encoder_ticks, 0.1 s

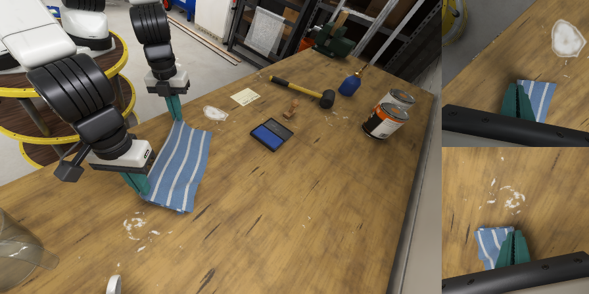R joints -10 49 -7 77 5 43 57, 759 -66 53, 19 13 -97, -79 -56 -24, 3. L joints -7 31 -1 112 -34 31 -21, 608 153 54, 19 13 -97, 79 56 23, 3. Camera 993 -156 494, -35 56 -75, 71 68 17
1933,2610,1964,2918,2101,2539,2691,3,1971,2406,2032,3323,1657,2402,1808,3

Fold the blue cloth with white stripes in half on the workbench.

1965,2586,1982,3001,2110,2466,2651,4,1894,2412,1978,3380,1606,2346,1910,0
